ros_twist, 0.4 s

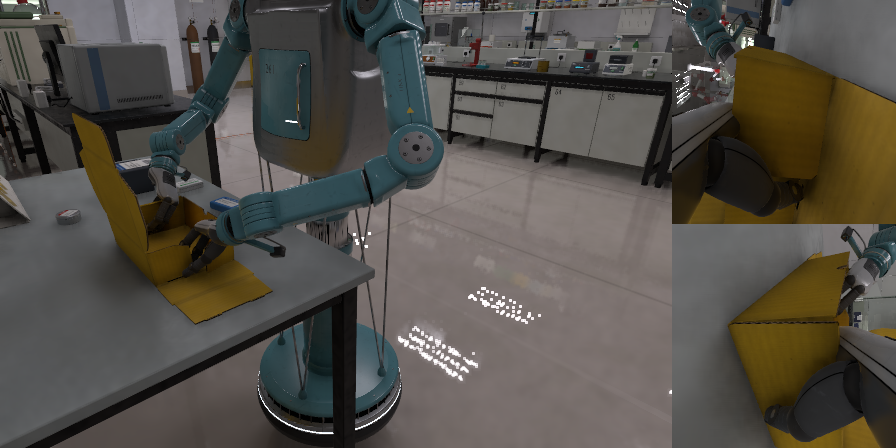R 431 -135 821, 62 -1 -78, 1 100 0, 4, tips 13 37 124, 21 56 124, 4 57 124. L 446 108 819, 58 -27 -77, 15 96 -22, 1, tips 12 -37 124, 21 -53 126, 4 -53 125. Base. Camera 720 873 1247, -60 -69 -41, -75 66 -1

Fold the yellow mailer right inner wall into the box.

right_twist: {linear: {x: -0.001, y: 0.000, z: 0.003}, angular: {x: 0.00, y: 0.46, z: 0.00}}
right_gripper: {position: 0.000}
right_thumb: {thumb_x: 0.000, thumb_y: 0.002, thumb_z: -0.002}
right_index: {index_x: -0.001, index_y: -0.003, index_z: -0.002}
right_middle: {middle_x: 0.000, middle_y: -0.002, middle_z: 0.000}
left_twist: {linear: {x: -0.001, y: -0.001, z: 0.014}, angular: {x: 0.00, y: 0.00, z: 0.00}}
left_gripper: {position: 0.013}
left_thumb: {thumb_x: 0.003, thumb_y: 0.018, thumb_z: -0.001}
left_index: {index_x: 0.000, index_y: -0.028, index_z: 0.000}
left_middle: {middle_x: 0.000, middle_y: -0.021, middle_z: 0.000}
cmd_vel: {linear: {x: 0.000, y: 0.000}, angular: {z: 0.000}}
